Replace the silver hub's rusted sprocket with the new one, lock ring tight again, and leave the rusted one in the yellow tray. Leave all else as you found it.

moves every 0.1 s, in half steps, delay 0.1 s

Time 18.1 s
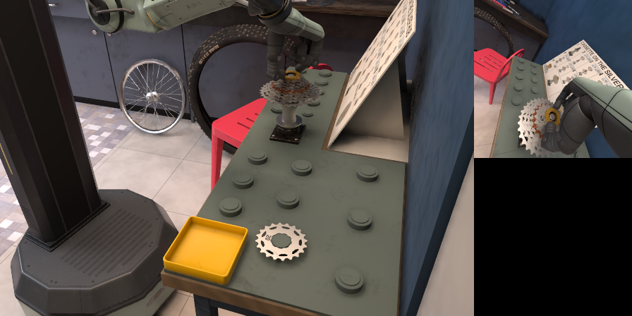C535 R528598462500600500573500568019t522530629i523582631m508554576r487552567e438562480

R500502502500428500500
R500502502500432500500
R500500502500458502500
R500500502500486502500
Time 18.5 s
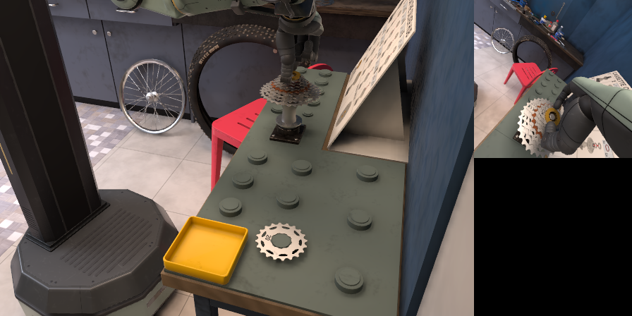C535 R528598462501600500525500597019t522530629i523582631m508554576r487552567e451548474

hold
hold
R498498500500500500500
hold
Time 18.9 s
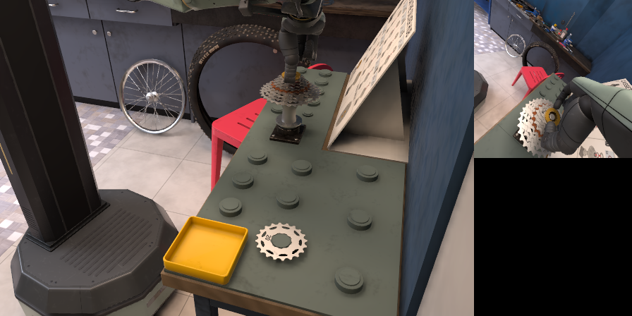C535 R528598462500600500518500598019t523529629i523582631m508554576r487552567e453546473

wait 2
Rt501510497i502490496
Rt500502499i500497499
Rt500499500i500501500
hold
R500500500t500498500i500502500
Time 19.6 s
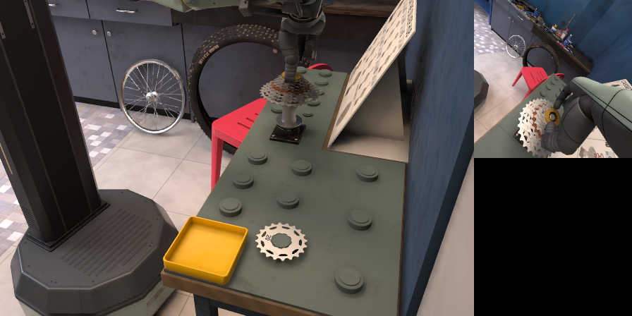C535 R528598462500600501517499598020t522529629i523582631m508554576r487552567e453545473

Ri500502500
Rt500497500i499504500m500499503r500499503
Rt500499499m500500507r500499506
Ri500502499m500500507r500499506
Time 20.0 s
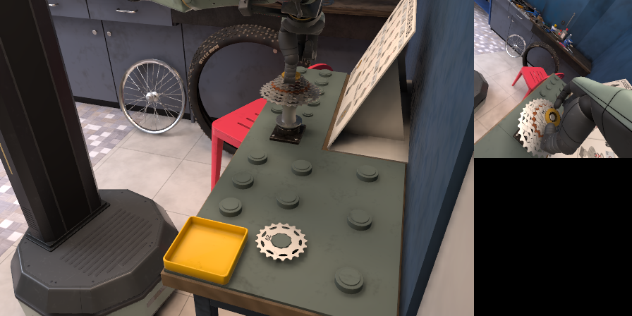C535 R528598462500600501518499598023t522526629i522585631m508553577r487551569e453545473

Ri500500499m500500507r500499506
R500500500500508500500m500500506r500498505
R500500500500532500500m500499506r500498505
R500500500500552500500
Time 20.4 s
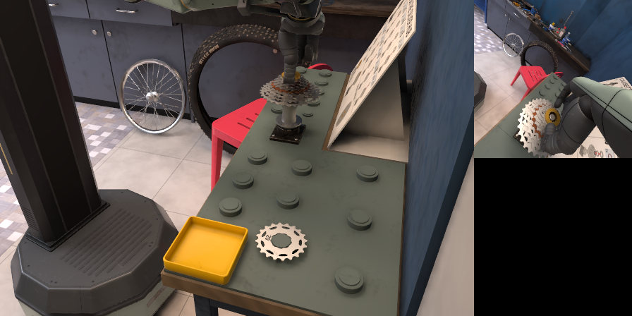C535 R528598462500600500524500597024t522527628i522586630m508553587r487549577e453546473

R498502500500558500500r500499502
R500502500500564498500
R500502500500574498500r500500501
R500502500500578500500
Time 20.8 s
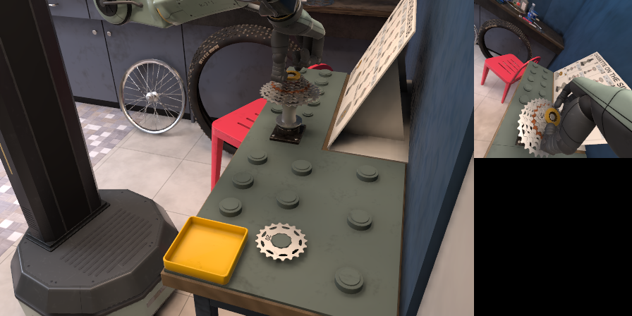C535 R528598462500600500566500575023t522527628i522586630m508552589r487548579e442558478

R498500500498578500500
R498500500498578500500
R500502502500576500500
R500502502500574500500
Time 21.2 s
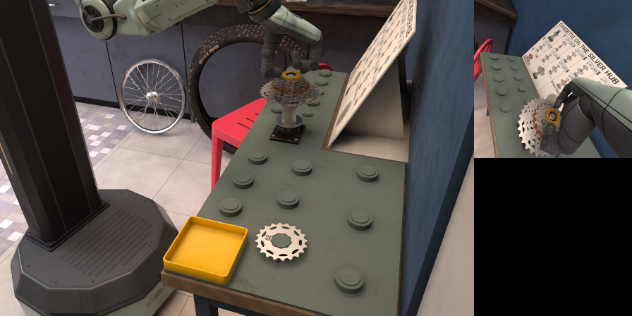C535 R528598462499600501597500523023t522527628i522586630m508552589r487548580e430569487

R500500500498572500500
R500500500498570500500
R500502502498568500500
R500502502498570500500
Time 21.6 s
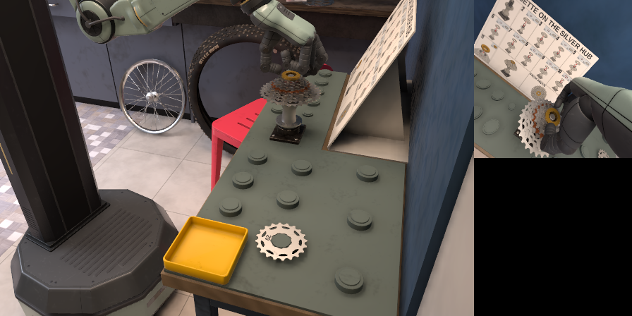C535 R528598462500600501592500462023t522527628i522586630m508552589r487548580e424574497

R500502500498570502500
R500500500498570502500
R500500502498572502500
R500502502498574502500
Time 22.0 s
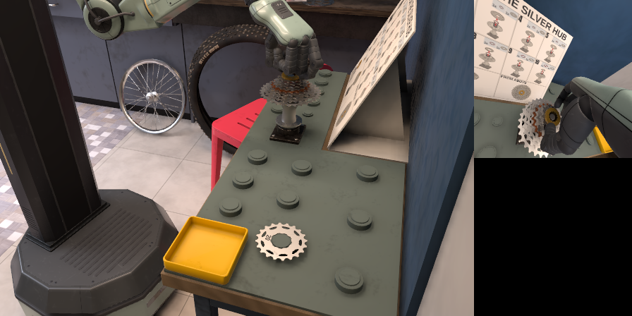C535 R528598462501600501564500423023t522527628i522586630m508552589r487548580e427574501

R502500502498576504500
R500500502500578504500
R500500500500578502500
R502500500500580502500
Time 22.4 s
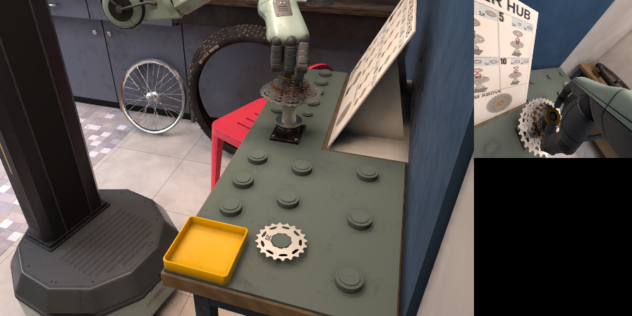C535 R528598462501600501510501400023t522527628i522586630m508552589r487548580e437569504

R500498502500574504500
R500498502500542504500
hold
hold
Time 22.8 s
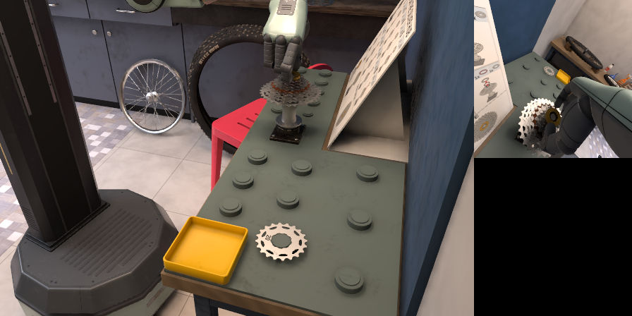C535 R528598462501600500468500405023t522527628i522586630m508552589r487548580e450560504

R498498500500500502500
R500500500
Rt500502500i500498500
Rt500505500i500495500
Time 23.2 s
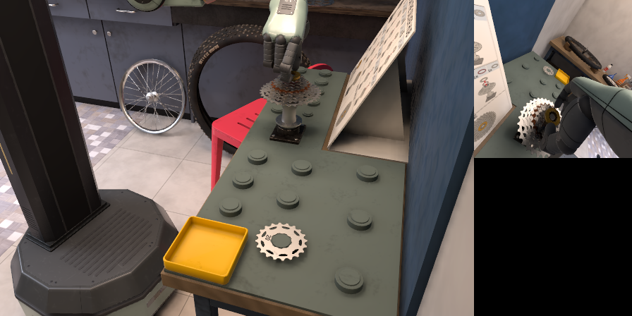C535 R528598462500600500468500405023t522527628i522586630m508552589r487548580e450559504

hold
Ri500495500
Ri501496498r500500499
Rt501510496i502488495m500500497r500500497
Rt502518493i504482491m500500496r500500496
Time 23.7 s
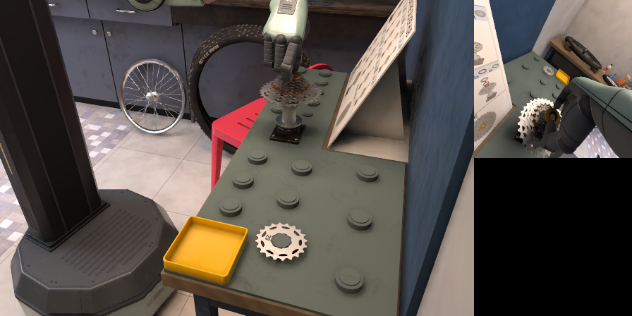C535 R528598462500600500468500405018t522530629i523582631m508552589r487548579e450559504

Rt502521491i504480490
R500500500500492500500t502522491i504479490m500500496r500500497
R502502500500462500500m500500496r500500497
R502502500500432500500t502520492i503480491m500500496r500500497
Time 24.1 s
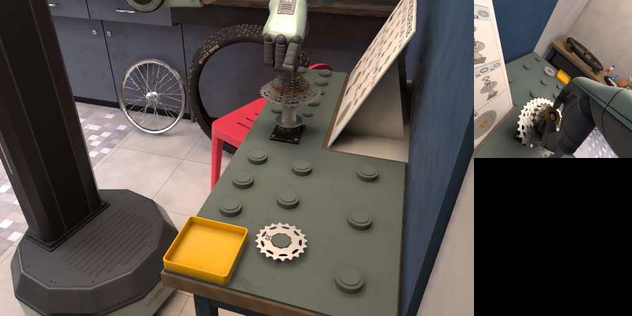C535 R528598462500600500474500403018t522530629i524582631m508552584r487549575e450560504

R500502500500420498500t503519492i502481491m500500496r500500497
R500502500500420498500i502481492m500500496r500501497
R502502500500420500500t502518493i502482492r500501497
R502502500500422500500t502517493m500501497r500501497
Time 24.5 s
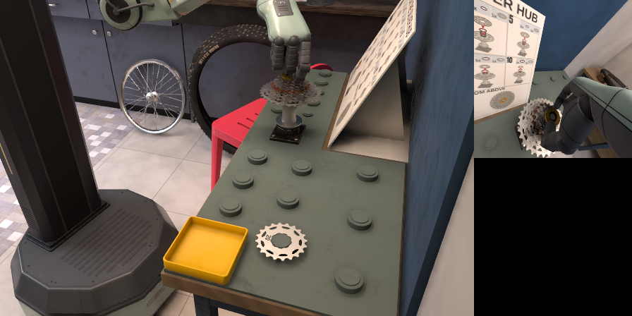C535 R528598462500600500533500406018t523530629i523582631m508552579r487549571e436569504

R500502500500426498500i503483493
R500502500500428498500t502516493i503484493m500501498r500501498
R502502500500428500500t501516494m500501499r500502499
R502502500500428500500
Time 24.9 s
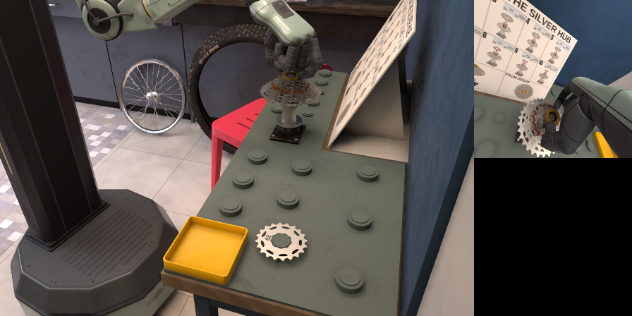C535 R528598462500600500579500439018t523530629i523582631m508553576r487550568e426574501

R502502500500430498500t501515494
R502502500502432500500
R502502500502430500500i502485494r499500499
R502502502500430500500
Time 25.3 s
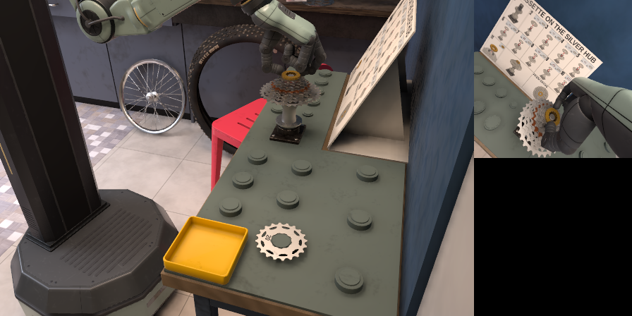C535 R528598462500600500599500489019t522530629i523581631m508554576r487552568e425574495

R500502502500428500500t501515494
R500502502502424500500
R502502502500422500500
R502502502500420500500
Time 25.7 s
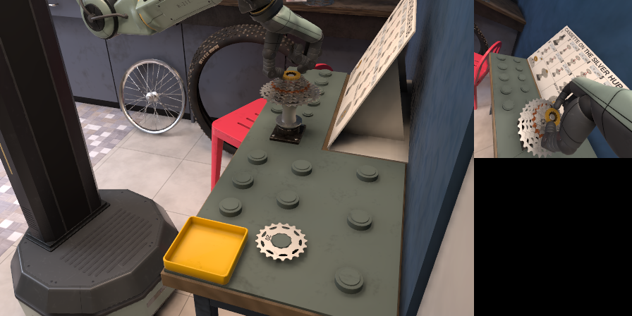C535 R528598462500600500589500545019t522530629i523581631m508554576r486552567e431568486

R500502500500420500500t501514494i502487494
R502502502500422502500
R502502502500426502500
R500502502500430500500
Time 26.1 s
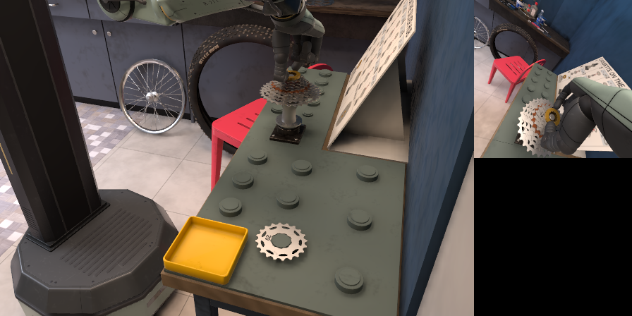C535 R528598462500600500547500588019t523530629i523581631m508554576r486552567e444556477

R500500502500450500500i503486494
R500500502500478502500t501515494
hold
hold
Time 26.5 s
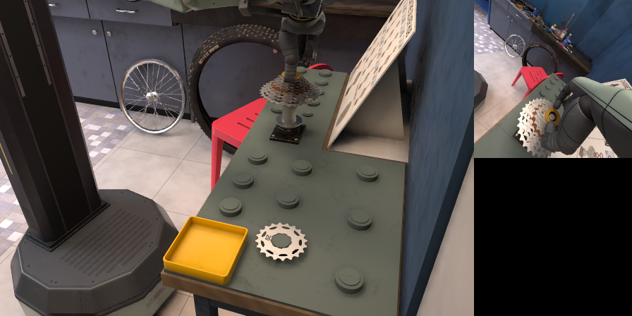C535 R528598462500600501518499598019t523530629i524581631m508554576r486552567e453546473

R498498500500500500500
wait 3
Rt501512495i501488495
Rt500505498i500495498
Rt500499500i500501500
hold
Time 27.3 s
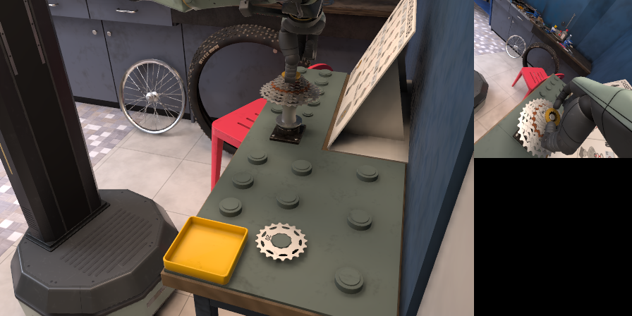C535 R528598462500600501517499598019t522530629i523582631m508554576r486552567e454545473

Rt501498500
R500500500i500503500m500500501r500499501
Rt500497500i499504500m500499506r500498506
Rm500500507r500499507
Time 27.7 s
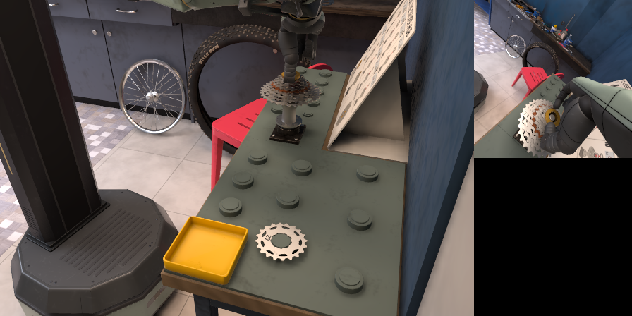C535 R528597462500600501518499598022t523528629i523584631m508554577r486551568e453545473

Rt500499499i499502499m500500507r501500508
Rm500500507r501499506
R500500500500504500500m500499506r501498505
R502500500498524500500
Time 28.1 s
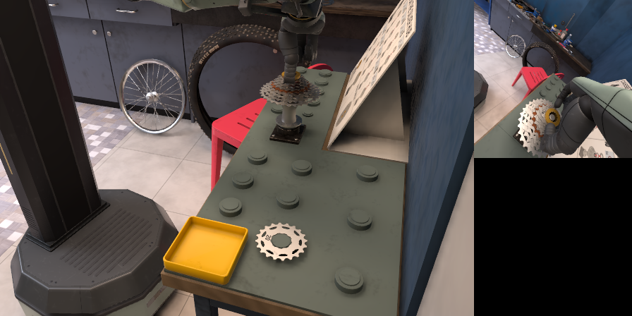C535 R528597462500600501518499598024t522526628i522586630m508553586r487549577e453545473

R500500500498544500500m500499502
R498502500500554500500m500500501r500500501
R498502500500558498500
R500502500500566498500
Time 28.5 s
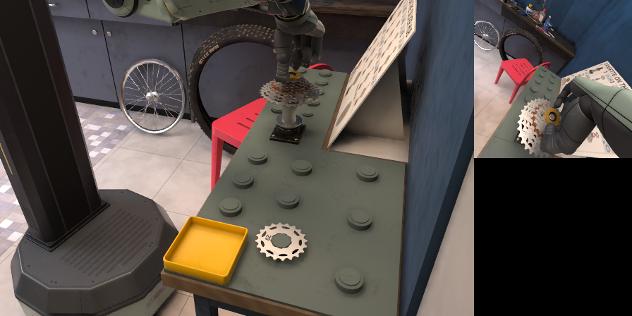C535 R528598462500600500550500586024t522526628i522586630m508552589r487548579e446554476

R500502500500576500500
R498500500500580500500
R498500502500578500500
R500500502500578500500
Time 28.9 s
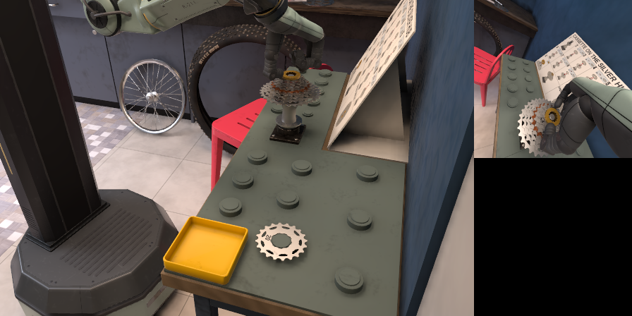C535 R528598462500600500590500544024t522526628i522586630m508553589r487548580e434566483

R500502500498576500500
R500502500498572500500
R500500500498570500500
R500500500498568500500
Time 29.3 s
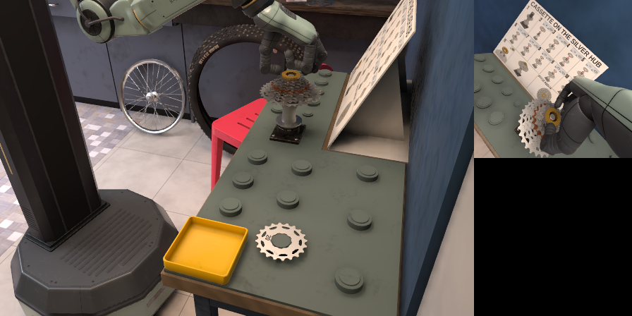C535 R528598462500600501599500488024t522526628i522586630m508553589r487548580e426573493

R500502502498568500500
R500502502498570500500
R500502500498572502500
R500502500498572502500
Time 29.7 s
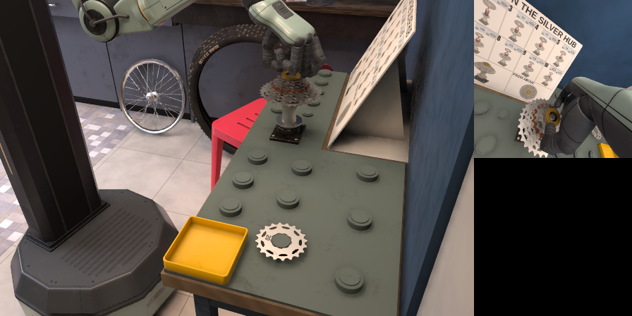C535 R528598462501600501579500438024t522526628i522586630m508553589r487548580e425575499

R502502502498572502500
R502500502500574504500
R500500502500576504500
R500500502498578502500
